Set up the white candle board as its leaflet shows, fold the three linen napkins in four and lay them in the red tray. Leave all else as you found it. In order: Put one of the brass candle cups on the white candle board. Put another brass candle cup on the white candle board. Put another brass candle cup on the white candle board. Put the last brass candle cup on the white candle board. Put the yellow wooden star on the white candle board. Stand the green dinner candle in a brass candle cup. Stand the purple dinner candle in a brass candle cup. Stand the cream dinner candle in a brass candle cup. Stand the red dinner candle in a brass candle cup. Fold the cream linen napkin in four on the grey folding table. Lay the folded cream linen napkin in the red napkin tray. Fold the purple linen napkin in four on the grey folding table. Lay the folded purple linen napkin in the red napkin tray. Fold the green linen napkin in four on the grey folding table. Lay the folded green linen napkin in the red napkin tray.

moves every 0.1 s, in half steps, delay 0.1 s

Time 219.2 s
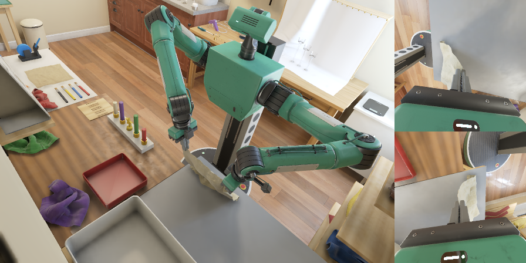C542 R513685421521598497570487570002e475589503 L554685379497598522429513431002e647622384

R464538467500500498500 L464538467500500496500
R464538467502500498500 L464536467502500498500
R462536465502502498500 L464536465
R463536463 L462536465500498498500e441506490
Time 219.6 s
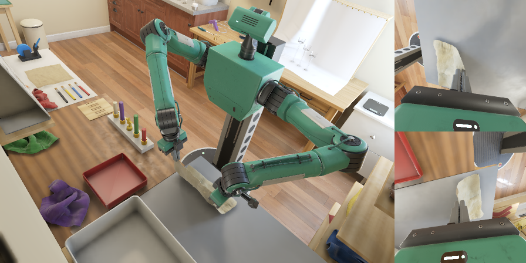C542 R504694413524597499570484570002e472600497 L546694371500597524429516431002e636623380

R463534463500500498500e492566473 L462534465
R460532465e492570473 L461532463500500500500
R459532463e500566472 L459532463
R461532461e508564471 L461530463
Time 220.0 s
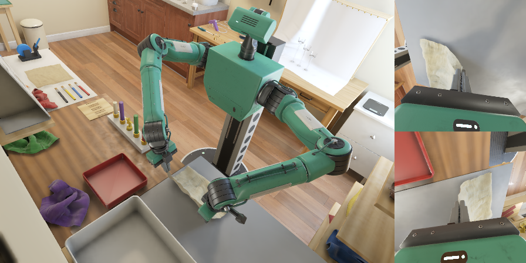C542 R496702405525597500570482569002e470613491 L538702362500597525430518431002e623625378

R461530461e506574474 L463528463
R461530463e510578473 L461528463
R464528467 L464526467
R470522472 L470522474
